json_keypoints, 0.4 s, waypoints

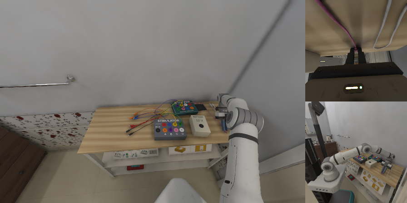R 634 135 16, -48 -52 -71, 74 -67 0, 11. Base. Head 46 43. Camera -20 210 663, 51 52 -68, 72 -69 0
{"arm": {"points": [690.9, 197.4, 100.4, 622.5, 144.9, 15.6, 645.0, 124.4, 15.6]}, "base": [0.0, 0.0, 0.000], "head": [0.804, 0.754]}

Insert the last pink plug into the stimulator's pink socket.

{"arm": {"points": [586.4, 133.9, 205.3, 540.1, 105.3, 97.9, 557.4, 94.7, 95.2]}}
